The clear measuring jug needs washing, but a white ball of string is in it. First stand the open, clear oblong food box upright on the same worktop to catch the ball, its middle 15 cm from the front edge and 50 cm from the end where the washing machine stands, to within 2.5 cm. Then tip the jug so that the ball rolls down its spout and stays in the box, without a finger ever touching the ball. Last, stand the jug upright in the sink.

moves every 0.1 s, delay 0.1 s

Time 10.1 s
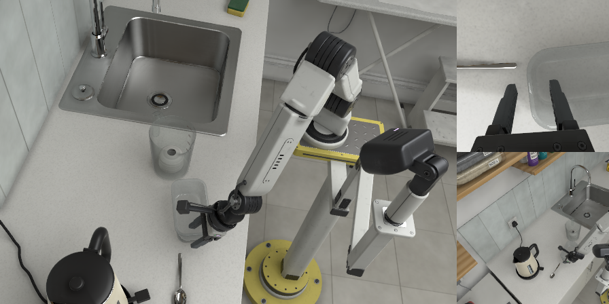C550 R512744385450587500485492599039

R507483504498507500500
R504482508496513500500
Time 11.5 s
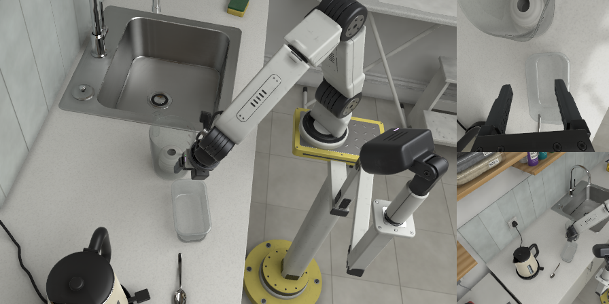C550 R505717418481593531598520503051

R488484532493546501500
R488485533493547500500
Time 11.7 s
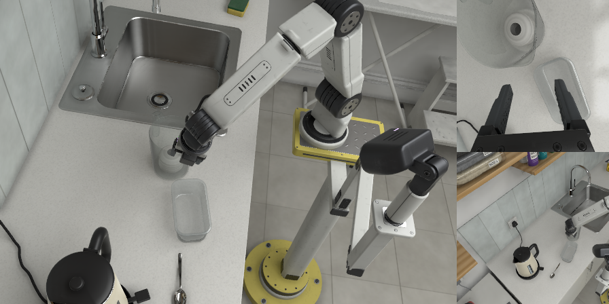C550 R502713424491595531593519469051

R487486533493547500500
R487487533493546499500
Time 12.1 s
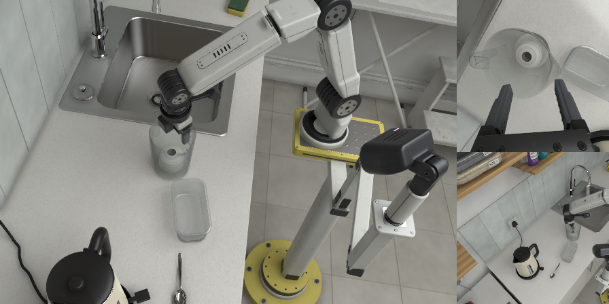C550 R496708438511597520552512415051

R484495534494547497500
R483499534494546496500
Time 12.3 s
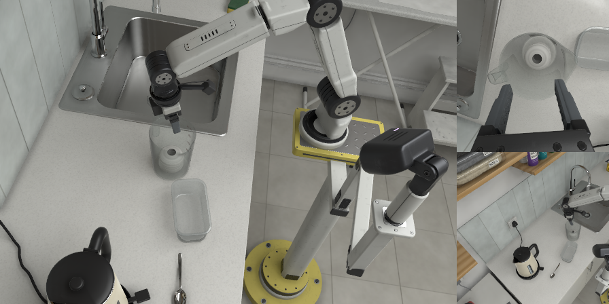C550 R492706445519598511520507402051

R482504534493546494500
R482510532492546494500
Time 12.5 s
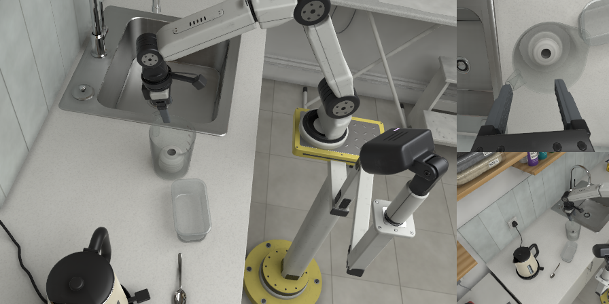C550 R488707452524597499486502401051

R483517530492545493500
R485524527492543492500
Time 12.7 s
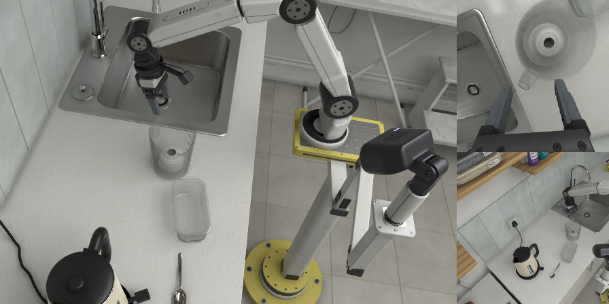C550 R484711460527594481448497415051

R487528524492541491500
R489527519494534492500
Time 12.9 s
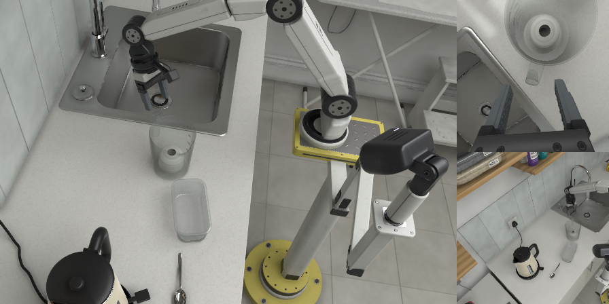C550 R481716464526592471430497429051

R493521513496524494500
R496513507498513497500
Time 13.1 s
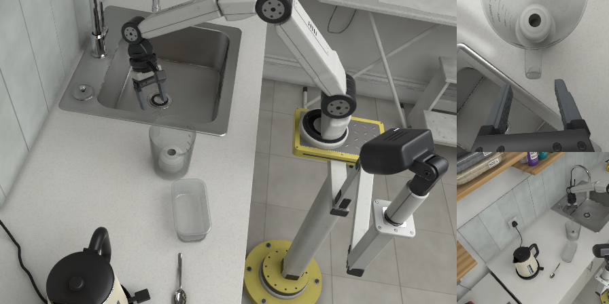C550 R480721467525590463417499444051

R499506503499505499500
R500501501500501500500
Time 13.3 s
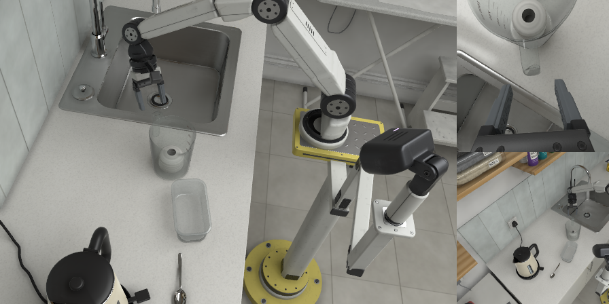C550 R479722467524589461415500447051

hold
hold
R501504497
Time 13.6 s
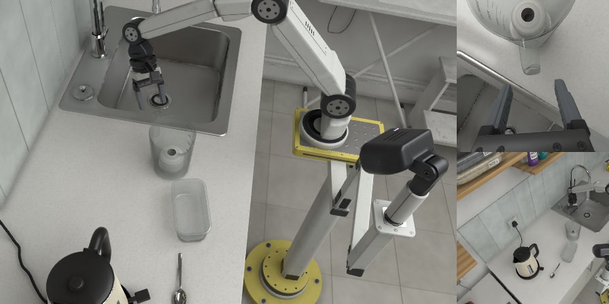C550 R479722468524589461415500448051

R502510495
R504518492
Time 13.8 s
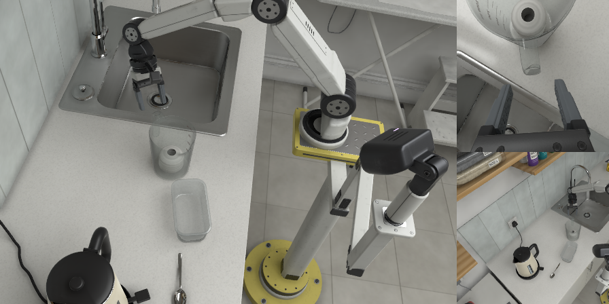C550 R480723467524589461415500447051

R506523490
R507524489
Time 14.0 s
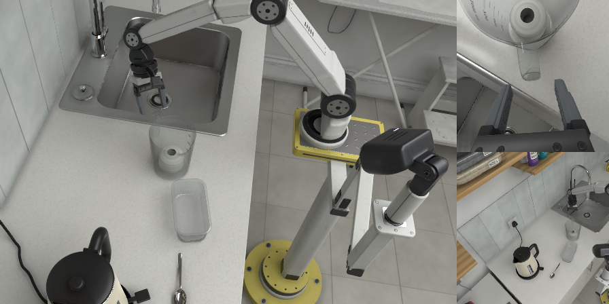C550 R481727465524589461415500447051

R506522490
R504517492
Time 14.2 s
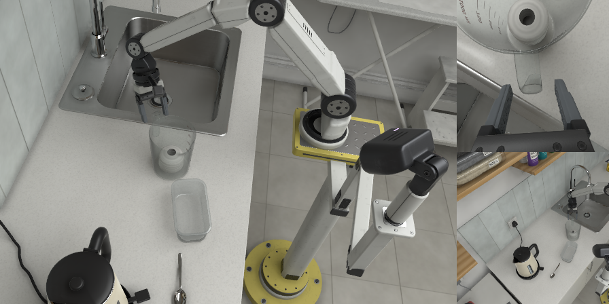C550 R482732463524589461415500447051

R503511495
R501506498
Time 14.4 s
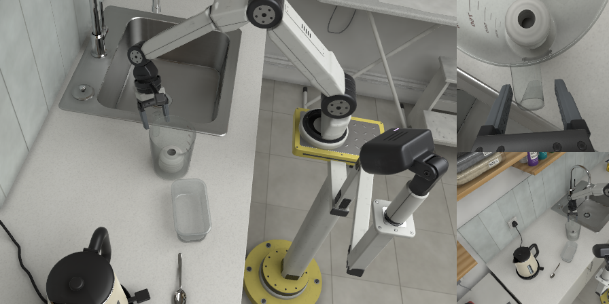C550 R483736461524589461415500447051

R500502499
hold
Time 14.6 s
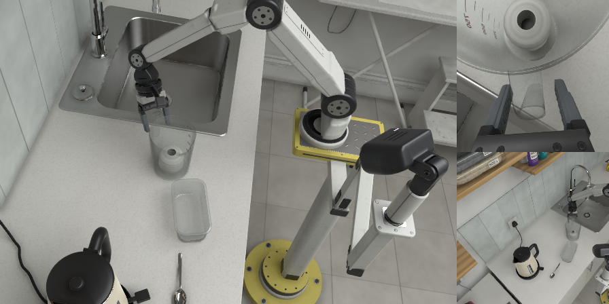C550 R483737461524589461415500447051

R500499500500500500460
R500500500500500500460
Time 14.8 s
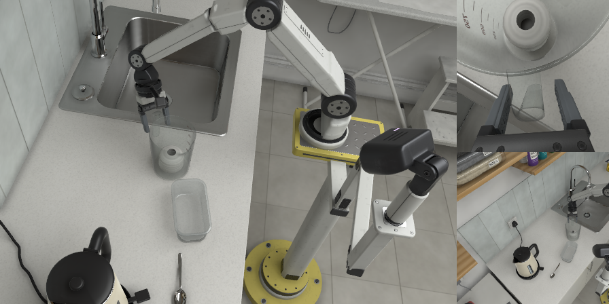C550 R483737461524589461415500447051

R500500500500500500460
R500500500500500500472
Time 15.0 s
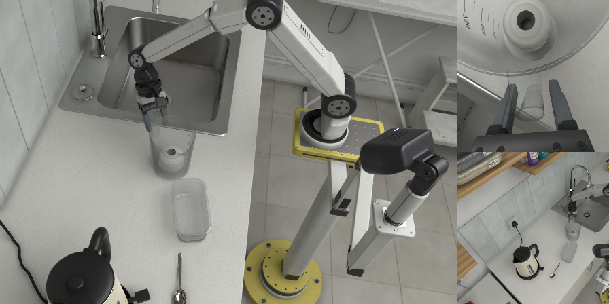C550 R483737461524589461415500447021

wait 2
R500499500
R500494500
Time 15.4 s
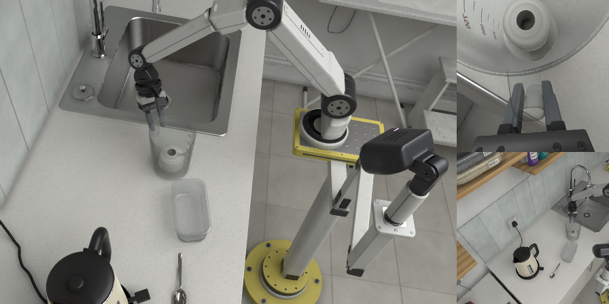C550 R483737461524589461415500447022

R500487500
R500476500
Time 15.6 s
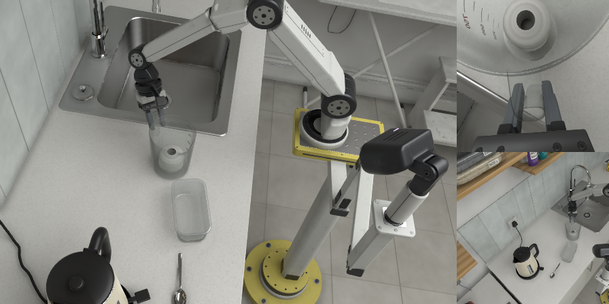C550 R483734461523589462415500447022

R499467500
R499463500
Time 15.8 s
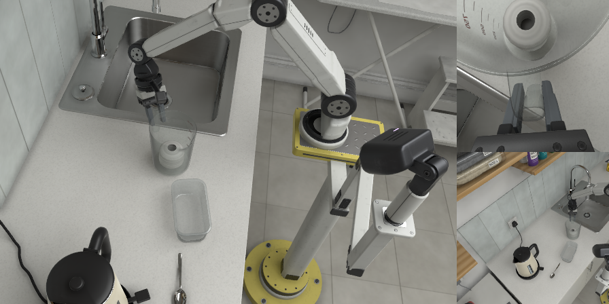C550 R483728461524589462415500447022

R500464500
R501472500
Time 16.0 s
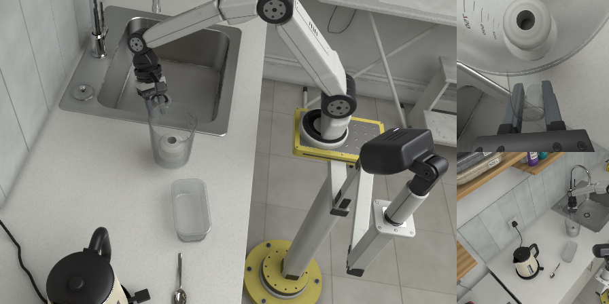C550 R483720461523589462415500447022

R501482500
R500491500
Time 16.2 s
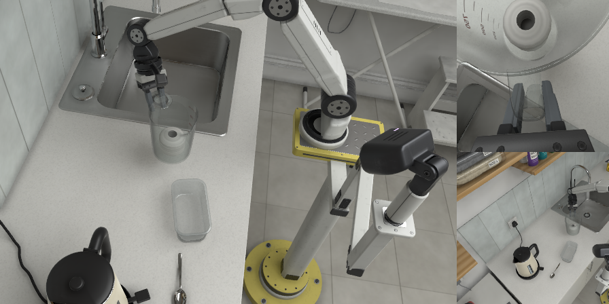C550 R483716461524589462415500447022

hold
R500499500
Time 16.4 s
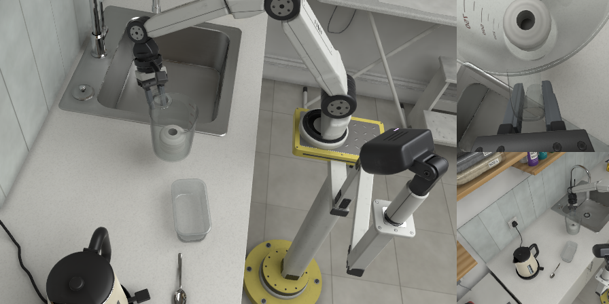C550 R483715461523589462415500447022

hold
R500499500499500499500
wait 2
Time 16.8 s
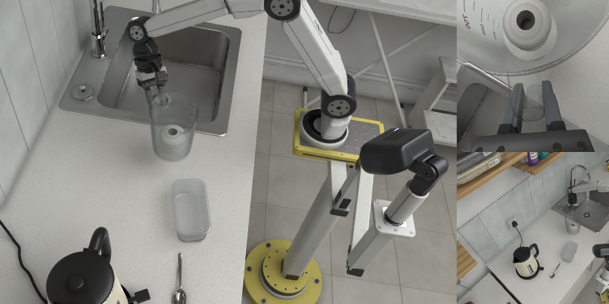C550 R483715461524589461415500447022

R502498495500494500500
R504496488500488501500
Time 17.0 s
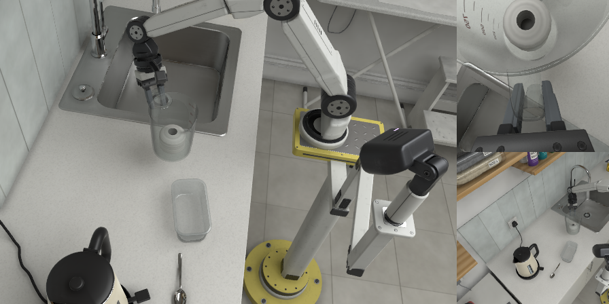C550 R483715461524589462415500447022

R504492479503479503500
R504489472506472506500
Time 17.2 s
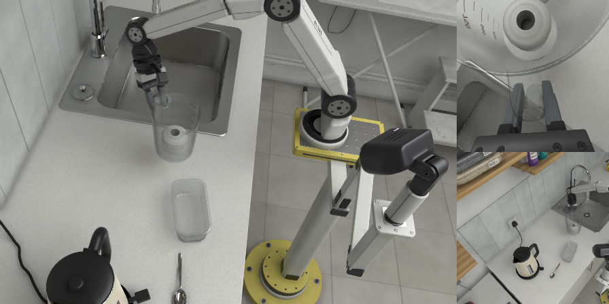C550 R484714458527590465422500438022

R501486469508468510500
R498484469508467514500
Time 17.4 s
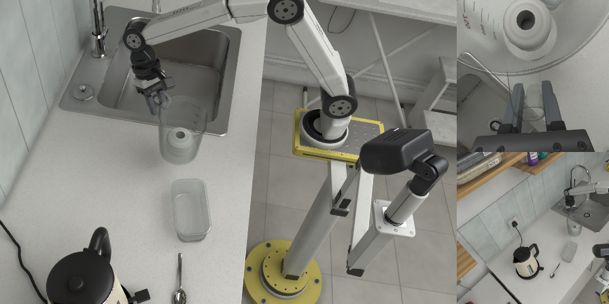C550 R485712451528593477438500422022

R495481469508467516500
R493480469506467517500
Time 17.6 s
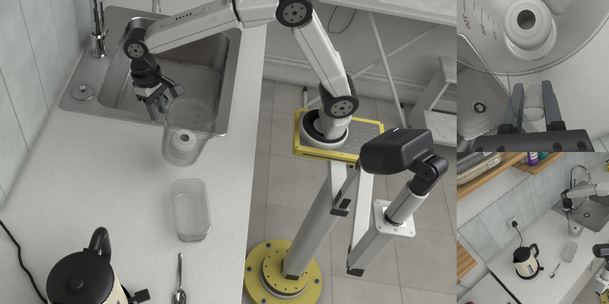C550 R485708445521597489459499409022

R491480469504467518500
R491480468502467519500
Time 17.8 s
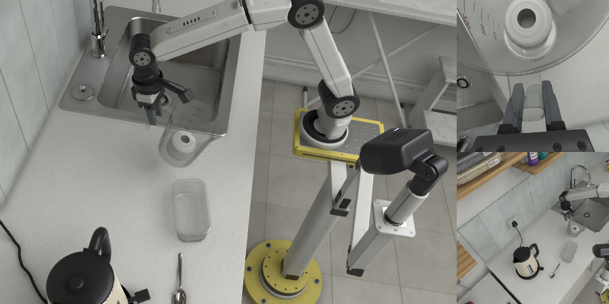C550 R483704438510599497483499402022

R493481466499467519500
R496483464497467519500
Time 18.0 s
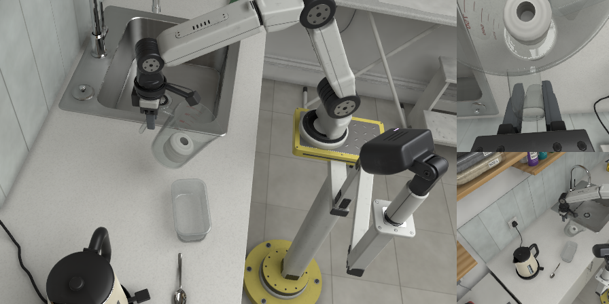C550 R481700431496600498507499400022

R501486462494467519500
R506489461492467517500
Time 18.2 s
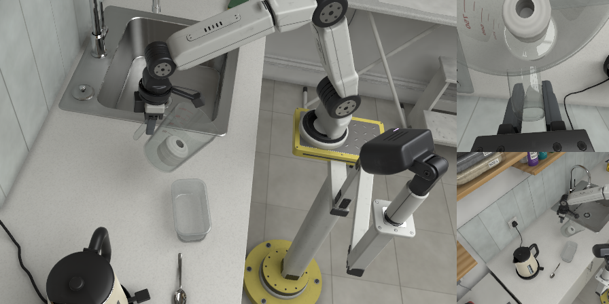C550 R481697423483598492532498405022

R511493463491468515500
R515497466490469514500
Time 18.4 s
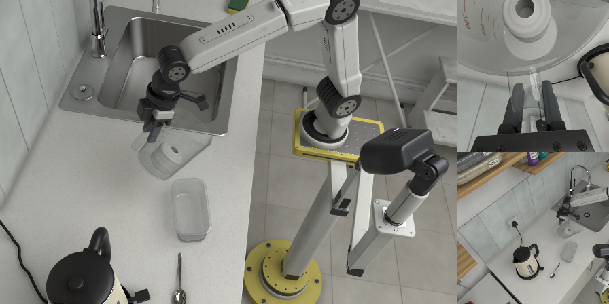C550 R483695415474595481554498416022

R517500470490472512500
R517502474490475510500
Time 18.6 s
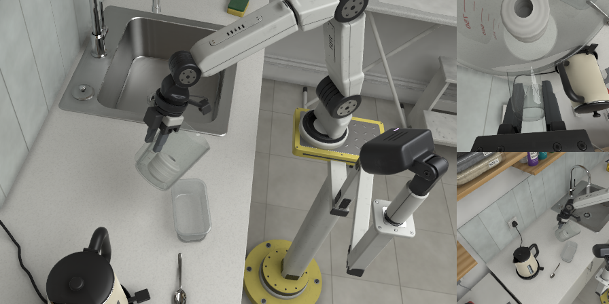C550 R487695408470590467571498429022

R518502476489476508500
R519503477489476507500
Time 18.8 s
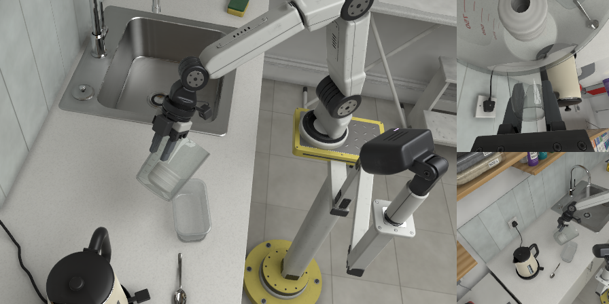C550 R490696403471585455582498443022

R519503477489477506500
R519503477488476505500
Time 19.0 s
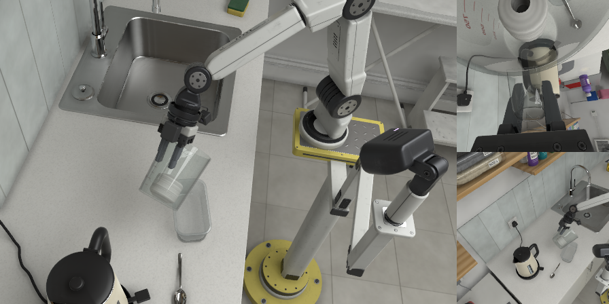C550 R494696398476579444591498458022

R520502475486474505500
R522502474484473505500
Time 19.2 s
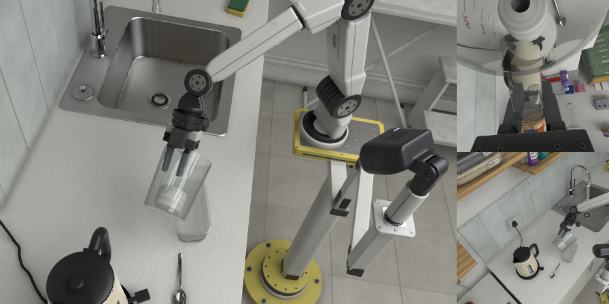C550 R499697393484573433597498475022

R523501475484475503500
R521501477485479501500
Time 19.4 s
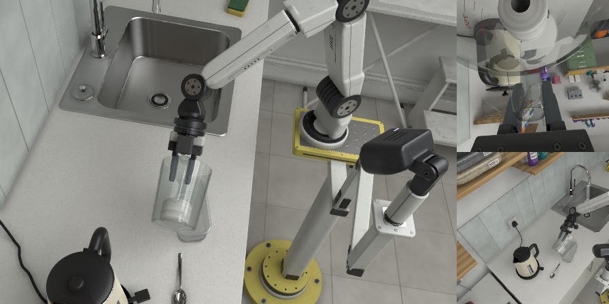C550 R504697388496564423600499494022

R519500480487484501500
R518500484488490500500
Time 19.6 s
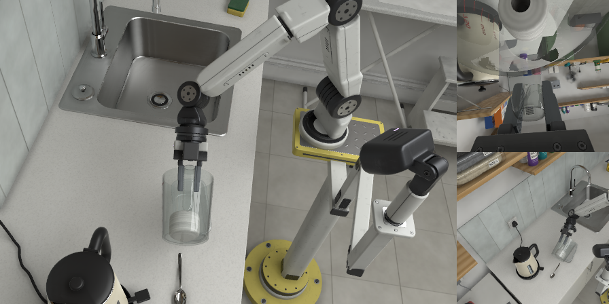C550 R508698383507555417600499508022

R514500491490495499500
R508500498492498499500
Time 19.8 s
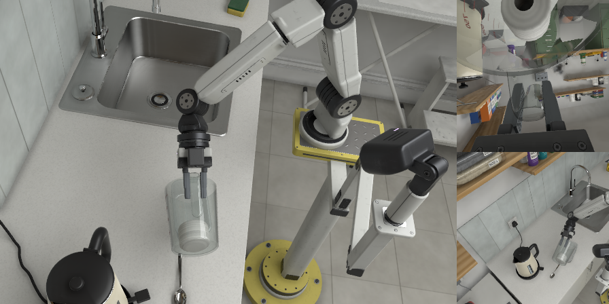C550 R512698380513548413599500514022

R503500503492499499500
R500499506492500499500
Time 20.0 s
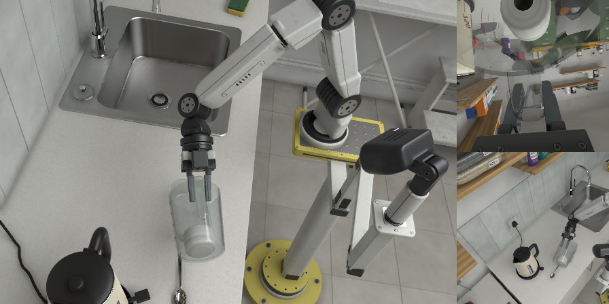C550 R513698380514543411599500515022

R499500507492500499500
R499500508492500499500
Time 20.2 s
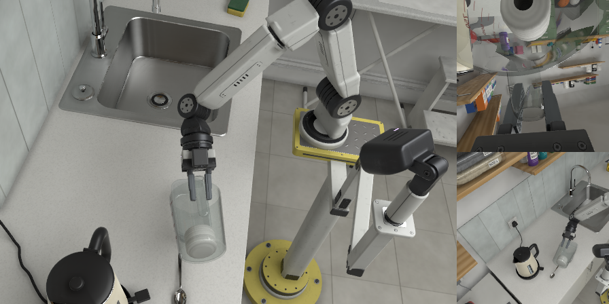C550 R513698382514538408599500515022

R499500509490500499500
R499499510489500499500
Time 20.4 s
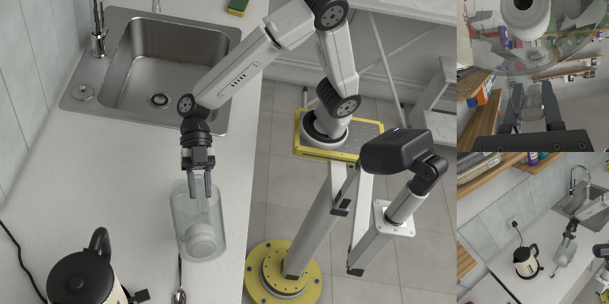C550 R513698383515532406599500515022

R498499513489500499500
R498499514490500499500
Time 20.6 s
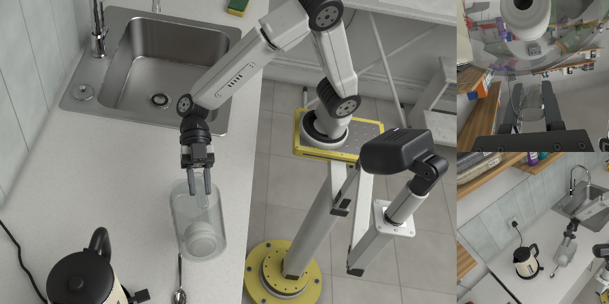C550 R512698386515524404599500515022

R498498514490500499500
R499499513490500499500
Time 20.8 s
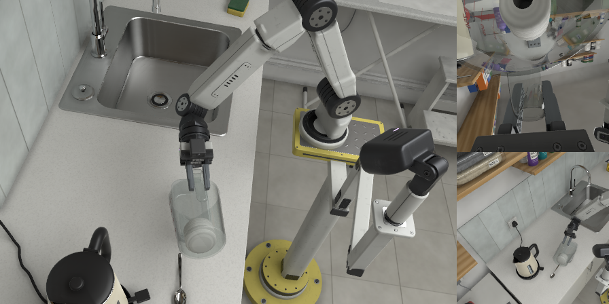C550 R512697389515517403599500515022

R498499513491500499500
R498499512492500499500
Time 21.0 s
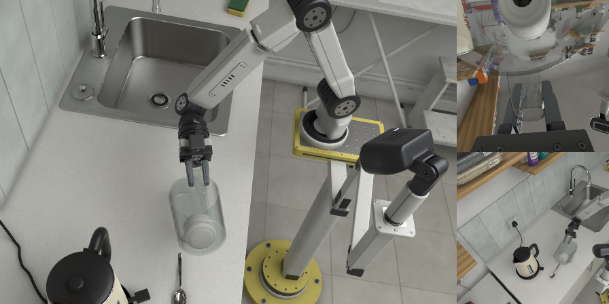C550 R511697391515510402599500515022

R499499511492500499500
R499500510492500499500
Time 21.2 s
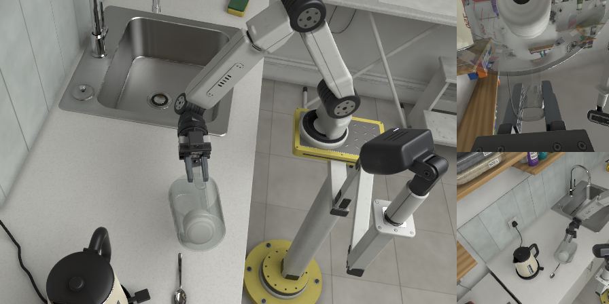C550 R511697394515504401599500515022

R499501510493500499500
R499501509494500499500
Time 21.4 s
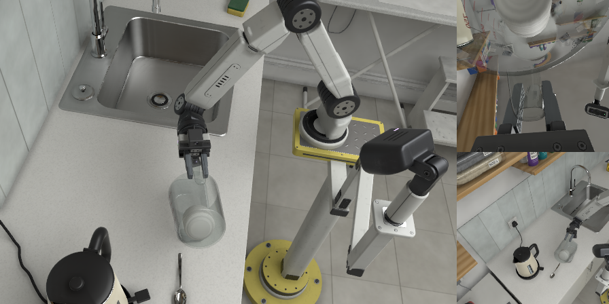C550 R511697396515499401599500515022

R499501509494500499500
R499501507494500499500
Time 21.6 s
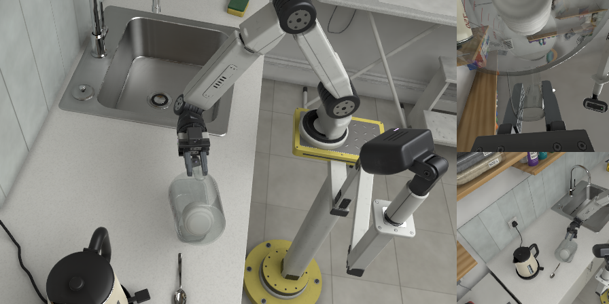C550 R510698398515495401599500515022

R499500505
R500500503497500500500
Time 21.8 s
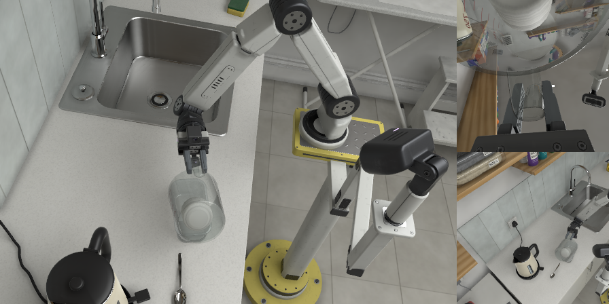C550 R510698399515491402599500515022

R500500502
hold
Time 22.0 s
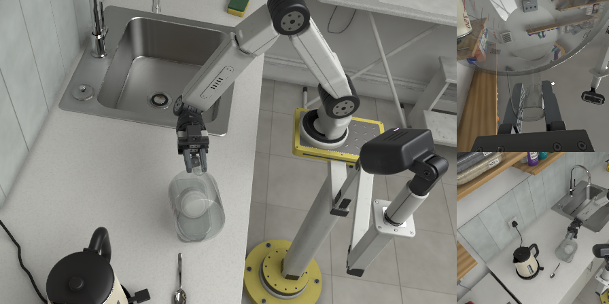C550 R510698400515490402599500515022

hold
hold
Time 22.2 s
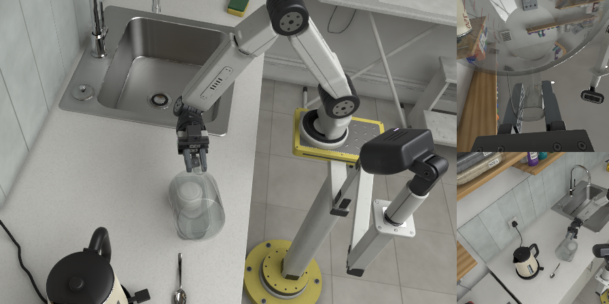C550 R510698400515489402599500515022

R499496506503499500500
R498492514508499501500
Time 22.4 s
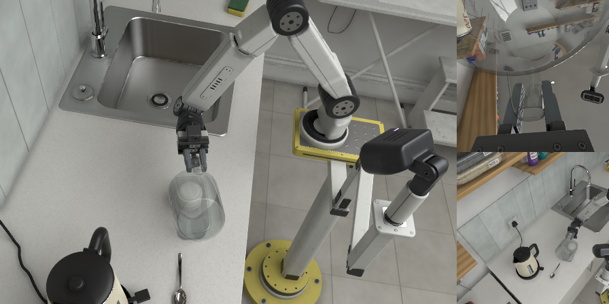C550 R510698400515490402599500515022

R496489528515500502500
R495489541521501503500
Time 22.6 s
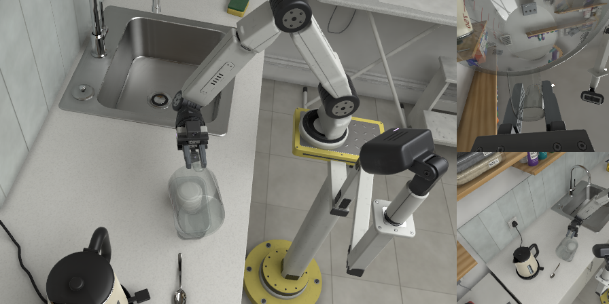C550 R509696404516498401599500516022

R494493550524501503500
R494498555526501503500
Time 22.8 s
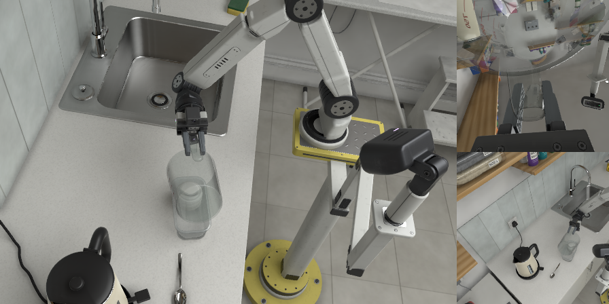C550 R508694414515515402599500515022

R494504558527501503500
R494508559528501503500
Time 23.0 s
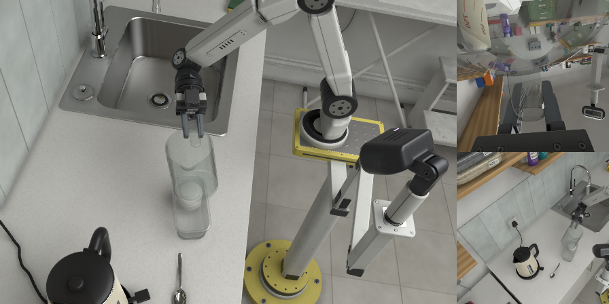C550 R506694426514534407599500515022

R495512559528501503500
R496514559528501503500
